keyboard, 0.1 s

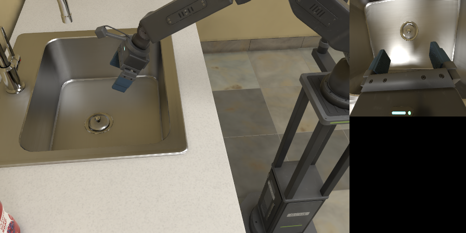R -156 639 739, -55 83 -10, -18 0 98, 94. Camera 1571, 0 74 67, 100 -1 0

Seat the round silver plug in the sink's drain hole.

esc
